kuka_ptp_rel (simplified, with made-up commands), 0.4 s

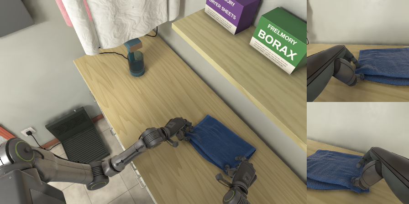R joints 37 -2 75 24 -54 9, 812 -24 29, 18 51 -84, 96 9 26, 24, tips 18 27 148, 18 85 149, 8 51 88, -12 48 79, -26 47 71. L joints 18 -2 105 -13 -65 47, 724 201 23, 46 -30 -83, -79 -57 -23, 14, tips 19 -33 147, 18 -79 149, 7 -52 84, -12 -49 76, -26 -47 67. Torso joints 786. Camera 384 -138 1048, 23 49 -84, 87 -49 -5

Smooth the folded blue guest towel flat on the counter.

R: PTP_REL {A1 0.27, A2 0.61, A3 -0.59, A4 0.77, A5 0.25, A6 -0.26}
R: GRIP(26.1)
L: PTP_REL {A1 -0.71, A2 0.02, A3 -0.10, A4 0.26, A5 3.03, A6 -1.50}
L: GRIP(19.6)
L: SET_thumb({thumb_x -0.5, thumb_y 1.2, thumb_z 0.3})
L: SET_middle({middle_x 0.5, middle_y 0.0, middle_z 2.0})
L: SET_ring({ring_x 0.1, ring_y 1.1, ring_z 1.4})
L: SET_little({little_x -0.3, little_y 0.2, little_z 1.9})
